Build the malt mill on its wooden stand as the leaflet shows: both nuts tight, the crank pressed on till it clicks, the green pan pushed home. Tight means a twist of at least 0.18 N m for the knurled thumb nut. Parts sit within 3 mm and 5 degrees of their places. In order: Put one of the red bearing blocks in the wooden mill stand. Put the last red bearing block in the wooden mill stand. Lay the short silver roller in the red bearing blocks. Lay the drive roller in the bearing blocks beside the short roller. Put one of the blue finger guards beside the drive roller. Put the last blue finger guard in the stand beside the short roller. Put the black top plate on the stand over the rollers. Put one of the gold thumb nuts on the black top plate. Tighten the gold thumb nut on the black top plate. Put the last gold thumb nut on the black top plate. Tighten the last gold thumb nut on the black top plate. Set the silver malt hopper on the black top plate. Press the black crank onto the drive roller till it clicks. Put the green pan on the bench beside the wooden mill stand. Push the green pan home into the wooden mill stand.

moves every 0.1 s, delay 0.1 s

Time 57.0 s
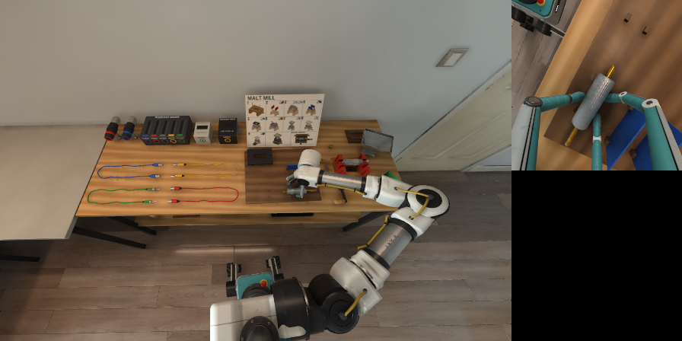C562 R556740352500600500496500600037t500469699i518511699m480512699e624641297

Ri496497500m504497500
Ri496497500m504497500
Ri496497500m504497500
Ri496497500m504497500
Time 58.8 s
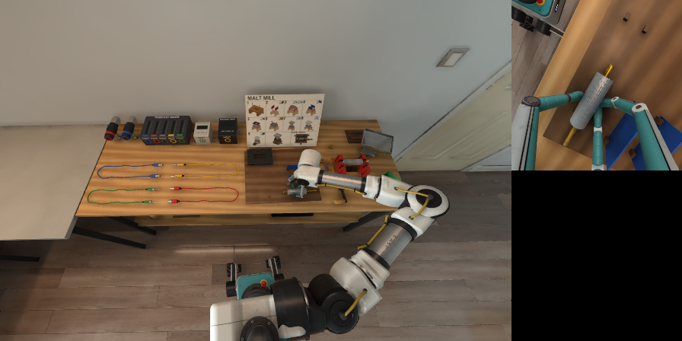C562 R556740352500600500496500600018t500468699i504505700m495506700e624641297

R499483498
R499476498m528481484
R499475499
R499479499
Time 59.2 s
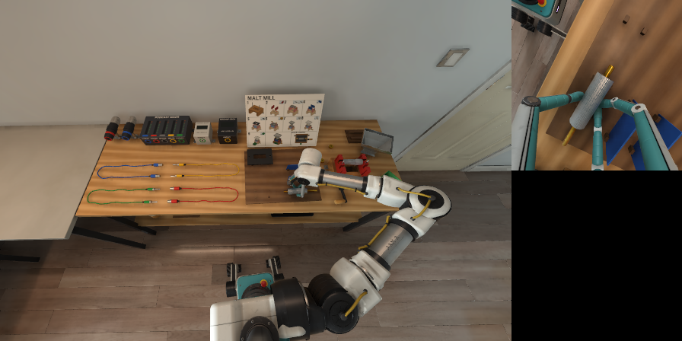C562 R556736352500600500496500600017t500468699i503505700m495505700e625639295

hold
hold
hold
hold
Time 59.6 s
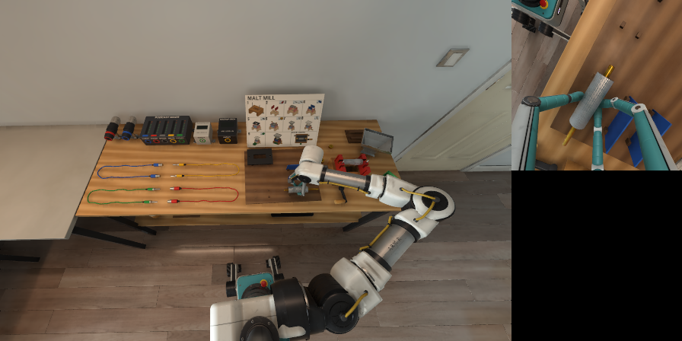C562 R556733352500600500496500600017t500468699i503505700m495505700e625639295

R503482501e502493495
R508467502e505491491
R522453507e511489482
R535450510e514492478
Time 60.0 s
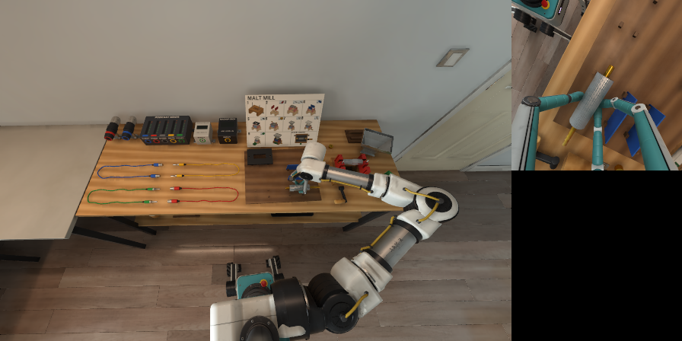C562 R559725353500600500496500600017t500468699i503505700m495505700e626636293

R548453514500500500500e517498475
R555457516503500500500e519504472
R560463515513500500500e528516458
R562468513523501500500e537531440
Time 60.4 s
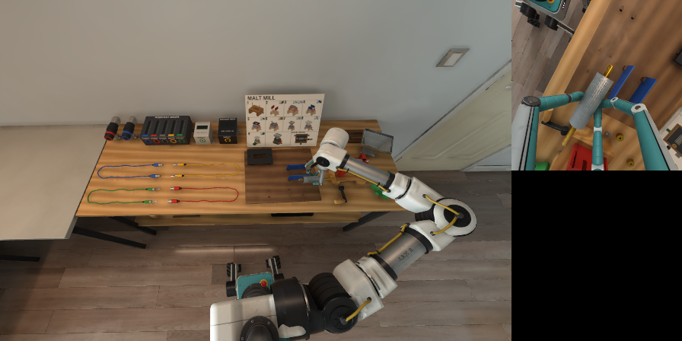C562 R577711359500600505496495600017t500468699i503505700m495505700e633637282

R563473511530501500500e538544430
R563476511533501500500
R561480512533500500500
R560484512532500500500
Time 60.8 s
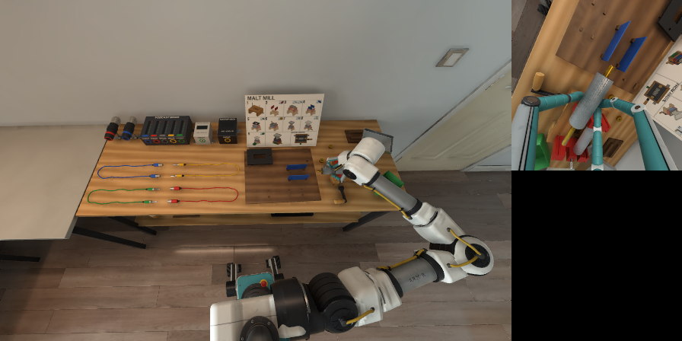C562 R598703366499591541497459591017t500467699i503504700m495504700e644653258

R557487511530500500500e508552434
R553491510528501500500
R549496511527500500500
R545503510525500500500
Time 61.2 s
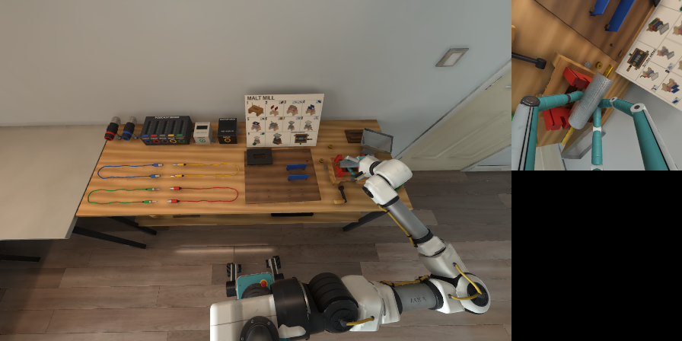C562 R617699373499572569498431572016t500466699i503503699m495503699e645669238

R533514506519500500500
R518520502512501500500e495519476
R506517500
hold
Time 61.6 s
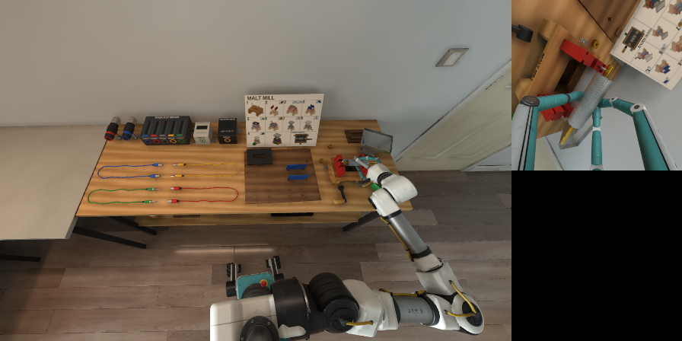C562 R626705376499559580498420559016t500466699i502502699m495502699e643677228

R499500498
hold
hold
hold
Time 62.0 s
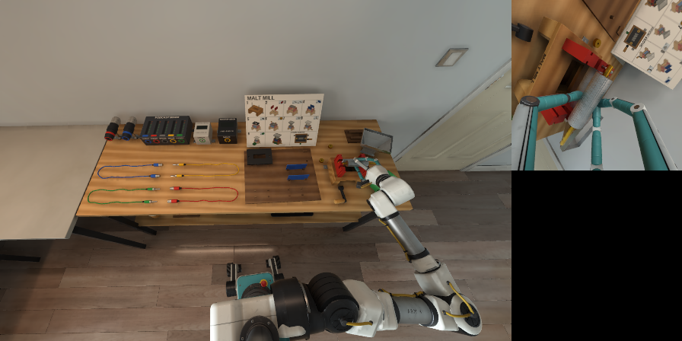C562 R627706376499559581498419559016t500466699i502503699m495502699e643677227

hold
hold
R497496498
hold
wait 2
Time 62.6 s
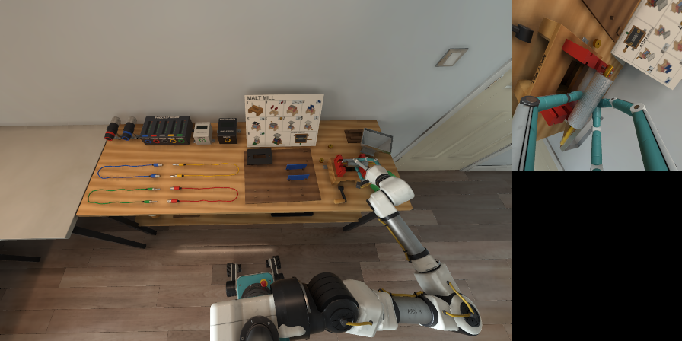C562 R626706376499559581498419559016t500466699i502503699m495502699e643677228

hold
R500498500500500499500
R500499502501501498500e501495503
R500501502e502492501
R499501500e502490501
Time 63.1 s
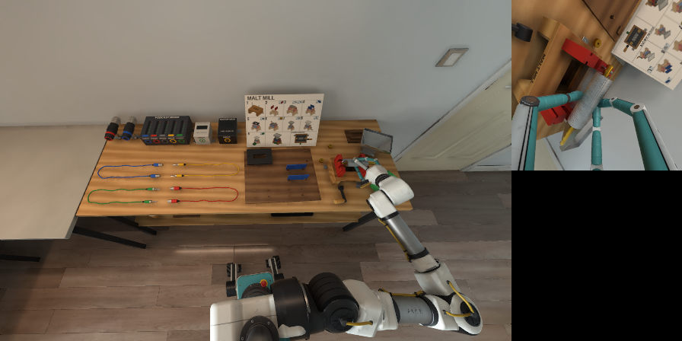C562 R627706377500559581498419559016t500466699i502503699m495502699e643676228

R499500499500500500500e501495501
R499500498e500499500
R498502498e500500500
R498504498
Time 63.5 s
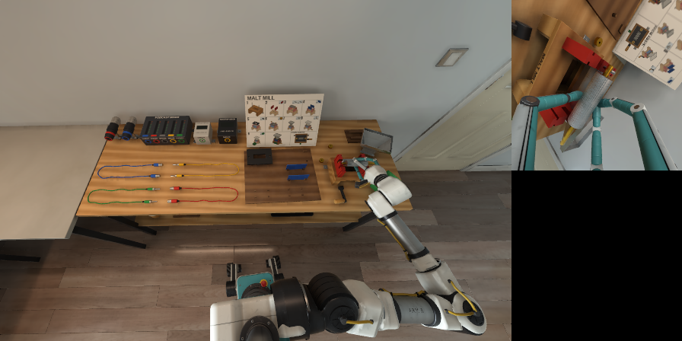C562 R627708377500559581498419559016t500466699i502502699m495502699e644675228

hold
hold
hold
hold
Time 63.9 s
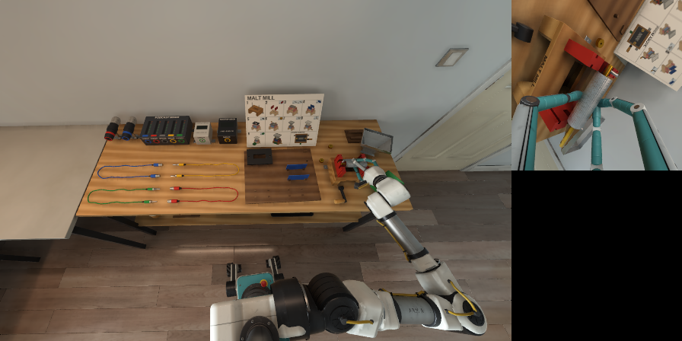C562 R627709377500559581498419559016t500465699i503502699m495502699e644674228

R498505497500500499500e501494499
R498512497e501492500
R498515497500499499500e502489498
R499512498500499499500e501493501
